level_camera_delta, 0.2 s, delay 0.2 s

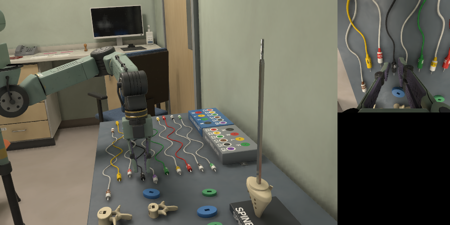R -108 425 847, 1 100 -7, 99 0 16, 21. Base. Camera 1221, -2 30 95, 100 6 0

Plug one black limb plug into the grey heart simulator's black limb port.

R501519500500500500500 B500500500
